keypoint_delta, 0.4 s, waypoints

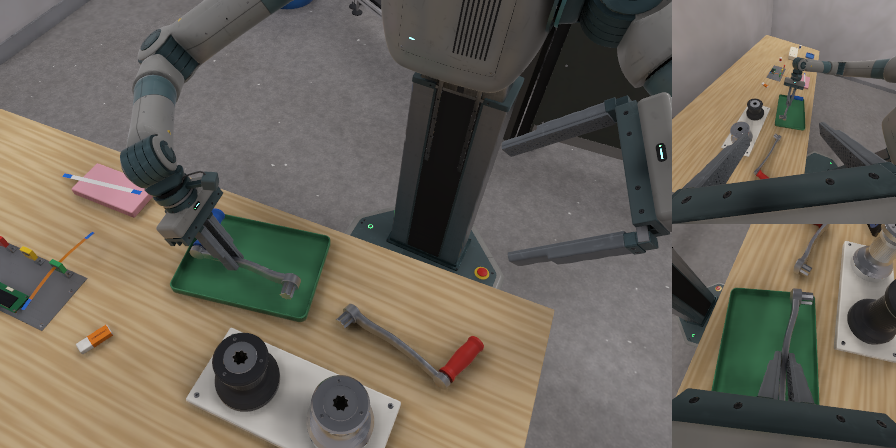R -200 849 560, 41 90 -16, -34 -1 -94, 12. L 211 461 386, -71 66 24, 6 -28 96, 128. Camera 905, 0 80 61, 100 0 0

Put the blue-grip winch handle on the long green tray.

R500506501496499489504499510 L500500500
